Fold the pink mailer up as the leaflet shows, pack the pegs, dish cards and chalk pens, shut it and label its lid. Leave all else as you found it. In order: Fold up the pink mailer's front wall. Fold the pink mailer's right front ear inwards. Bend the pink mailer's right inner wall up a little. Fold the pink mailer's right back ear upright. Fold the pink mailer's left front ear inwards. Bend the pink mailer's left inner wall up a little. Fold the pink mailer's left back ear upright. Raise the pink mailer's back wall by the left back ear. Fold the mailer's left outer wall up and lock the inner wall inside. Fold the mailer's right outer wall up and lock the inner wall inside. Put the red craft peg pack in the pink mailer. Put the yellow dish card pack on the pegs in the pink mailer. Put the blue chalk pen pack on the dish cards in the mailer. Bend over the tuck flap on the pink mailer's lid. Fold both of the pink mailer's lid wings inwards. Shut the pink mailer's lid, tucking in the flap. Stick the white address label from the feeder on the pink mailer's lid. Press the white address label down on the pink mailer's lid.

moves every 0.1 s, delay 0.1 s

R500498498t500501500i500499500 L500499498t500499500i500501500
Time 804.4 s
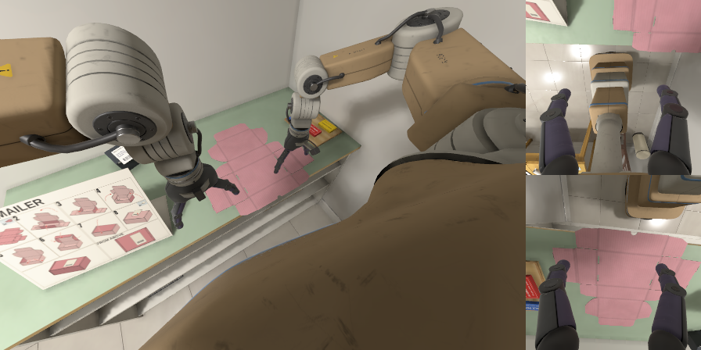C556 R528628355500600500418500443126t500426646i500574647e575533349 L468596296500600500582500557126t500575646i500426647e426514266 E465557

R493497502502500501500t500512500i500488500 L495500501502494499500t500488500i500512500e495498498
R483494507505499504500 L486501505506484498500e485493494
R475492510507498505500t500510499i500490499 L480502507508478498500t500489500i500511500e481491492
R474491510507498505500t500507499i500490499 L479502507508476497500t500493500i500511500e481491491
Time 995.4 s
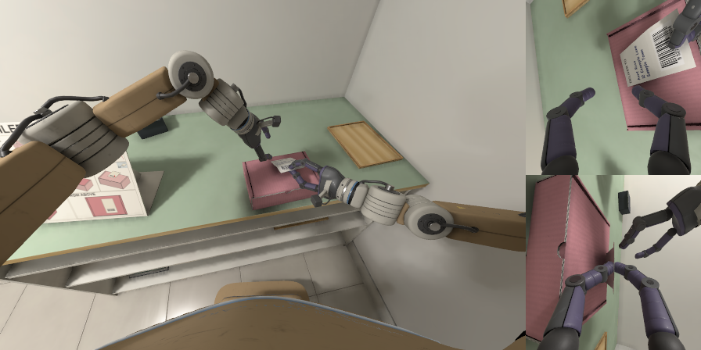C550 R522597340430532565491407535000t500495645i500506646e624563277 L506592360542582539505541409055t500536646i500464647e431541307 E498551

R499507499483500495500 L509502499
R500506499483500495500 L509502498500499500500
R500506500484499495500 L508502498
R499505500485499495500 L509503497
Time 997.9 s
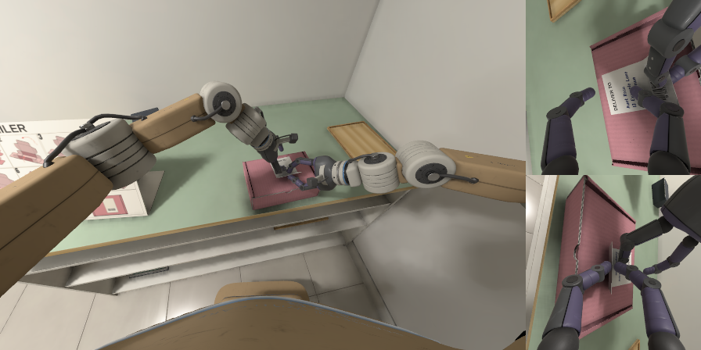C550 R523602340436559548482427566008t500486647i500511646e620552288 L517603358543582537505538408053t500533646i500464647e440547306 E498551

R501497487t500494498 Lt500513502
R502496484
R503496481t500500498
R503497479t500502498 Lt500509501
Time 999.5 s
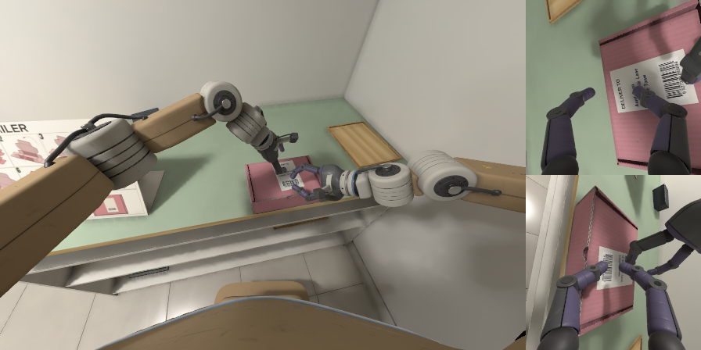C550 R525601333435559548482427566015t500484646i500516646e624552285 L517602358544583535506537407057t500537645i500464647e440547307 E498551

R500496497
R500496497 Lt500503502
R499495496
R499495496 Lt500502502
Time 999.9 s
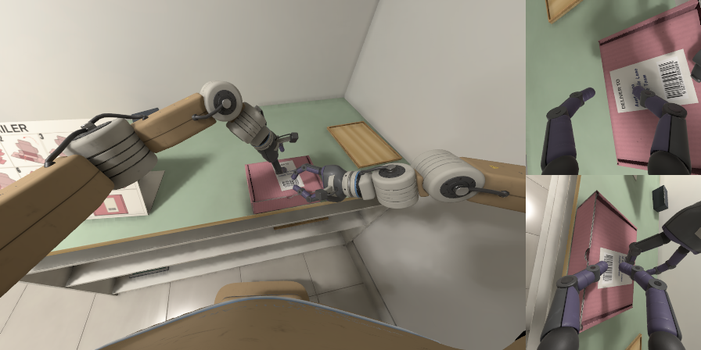C550 R525600331435559548482427566015t500484646i500516646e625551285 L517602358544583535506537407056t500537646i500464647e440547307 E498551

R500496497
hold
Lt500501502
L495514506
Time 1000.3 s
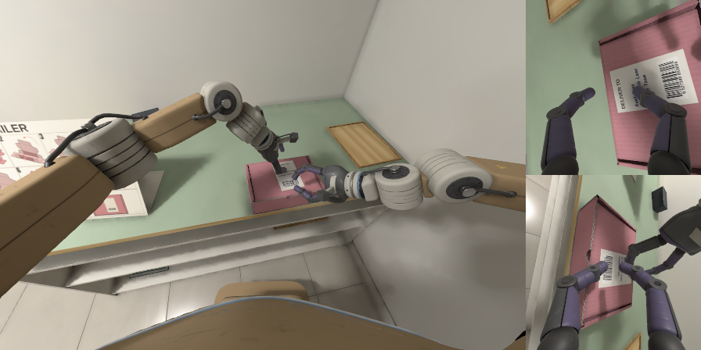C550 R525599330435559548482427566015t500484646i500516646e625551284 L517602358544583535506537407056t500537646i500464647e440547307 E498551

hold
hold
hold
hold
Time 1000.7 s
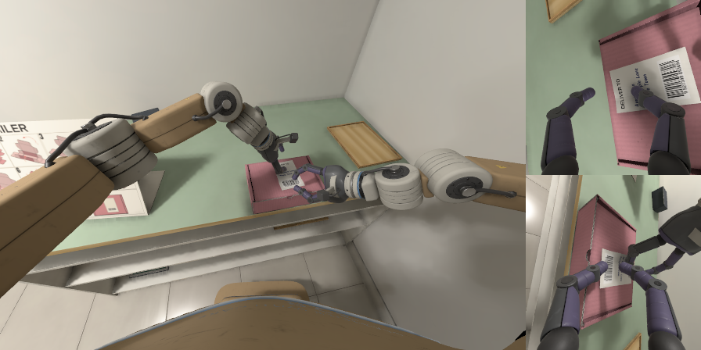C550 R525599330435559548482427566015t500484646i500516646e625551284 L517603358544583536505537407054t500535646i500464647e440547307 E498551

R498500501 Lt500504503
hold
Lt500505502
hold
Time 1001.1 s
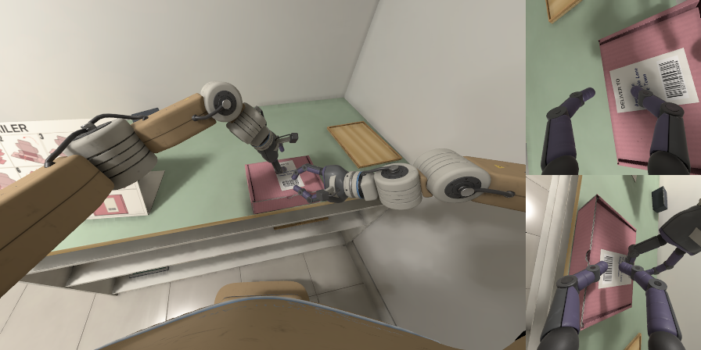C550 R525599330435559548482427566015t500484646i500516646e625551284 L517603358544583536505537407054t500535646i500464647e440547307 E498551

hold
R515493502500494500500 L496508504504501502500t500506502
R531486504500488500500 L497502504504502502500
R538482504500486500500 L498496502504503502500
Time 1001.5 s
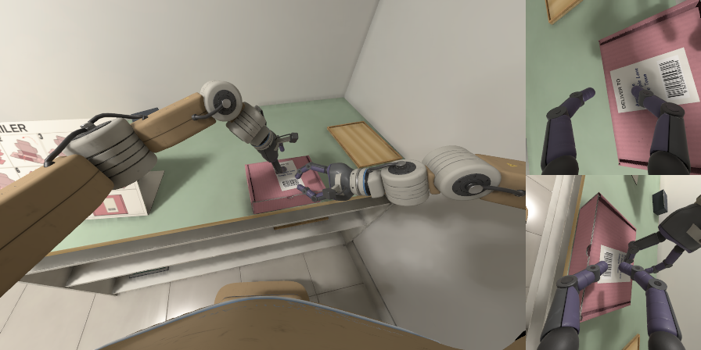C550 R530597330433559544478427565015t500484646i500516646e627549282 L517602358544583535504537407055t500536647i500464647e440547306 E498551

R538482503500485500500 L499492501504503501500
R537482503500485500500 L500490504503503500500
R537482502500485500500 L502490508t500498499
R538482502500485500500e504487493 L502499508t500496498
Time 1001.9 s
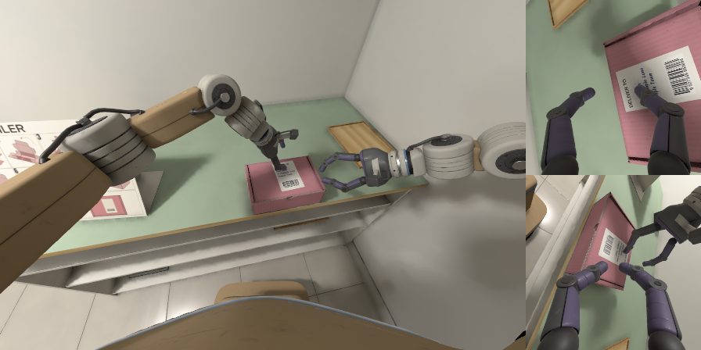C550 R548589331424559526463427557015t500484646i500516646e636541268 L518599360545582536500540408059t500540648i500464647e441544306 E498551

R535484503500486500500e500488500 L501507505
R521489502500491500500 L499509502
L499507500
L499506498
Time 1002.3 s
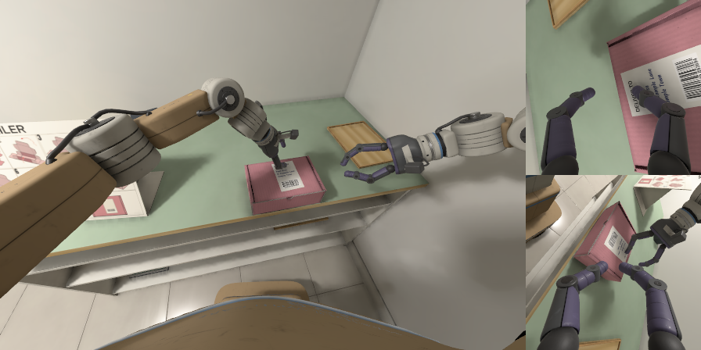C550 R558585332421559516456427552015t500484646i500516646e636538268 L518602362545582536500540408055t500536646i500464647e442545305 E498551

L498508498
Lt500503501
hold
L498499501t500506502
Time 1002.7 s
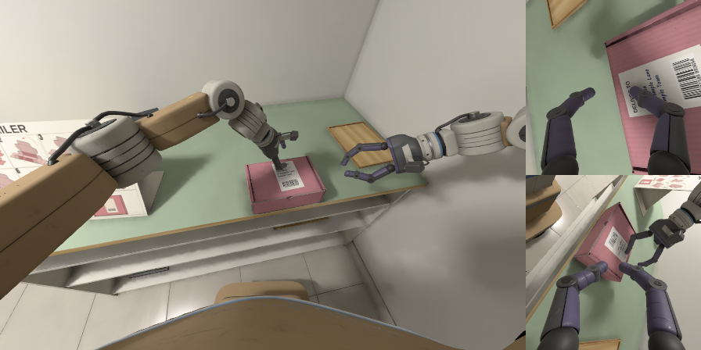C550 R558585332421559516456427552015t500484646i500516646e636538269 L518603362545582535500539408052t500532645i500464647e443546306 E498551

L498493500t500507502
L500489495
L502487488e497495501
L503491479t500499500e494499501
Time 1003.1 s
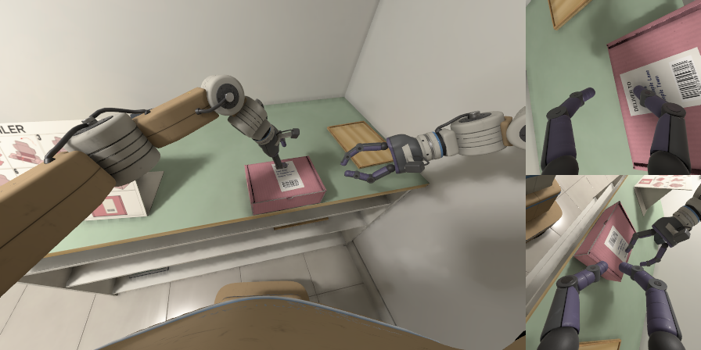C551 R558585332421559516456427552015t500484646i500516646e636538268 L519600360545582536500540408058t500539647i500464647e442545305 E498551

L505496471t500498499e494505500
L507499467e498508499
L506501468e500507499
L504506477t500499500
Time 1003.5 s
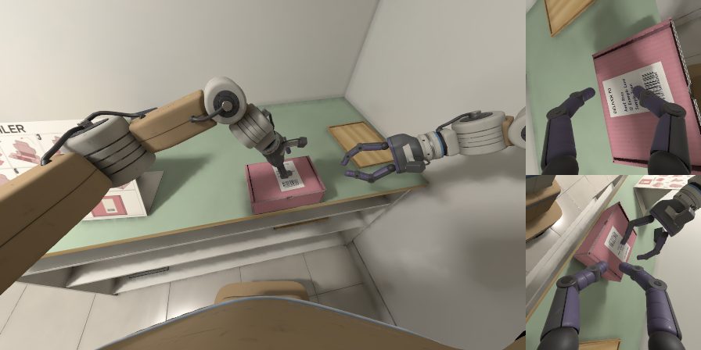C550 R558585332421559516456427552015t500484646i500516646e636538268 L522599347545582537500541409056t500537646i500464647e439547306 E498551

L502510488
L500509495
L499507498
L499506499
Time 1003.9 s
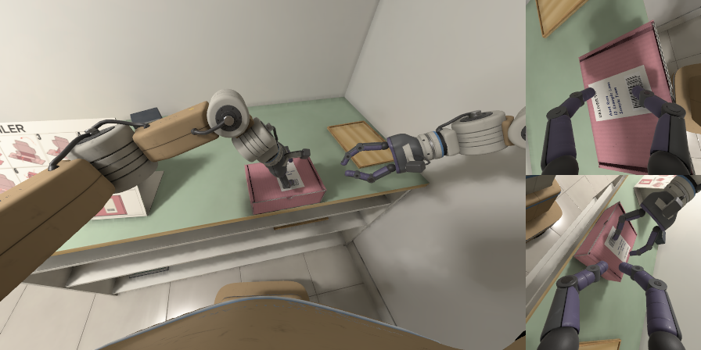C550 R558585332421559516456427552015t500484646i500516646e636537268 L522602344545582536500540409055t500536646i500464647e439549305 E498551

L499507499
L499507500t500503501
L498505501
L498500502t500506502
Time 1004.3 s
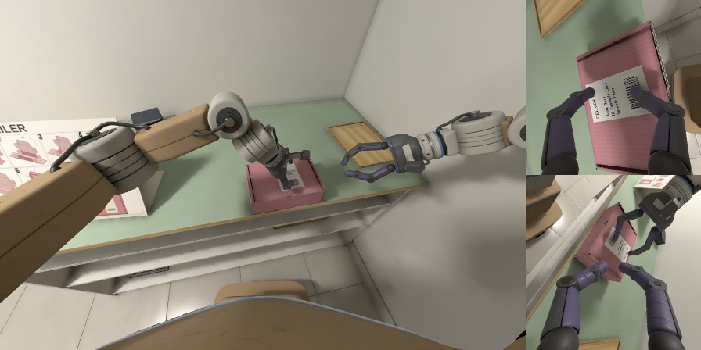C550 R558585332421559516456427552015t500484646i500516646e636538269 L523603344545582535500539408052t500533645i500464647e440550306 E498551

L498494502t500507502
L499489500
L499484498t500504501
L495479497t500499500
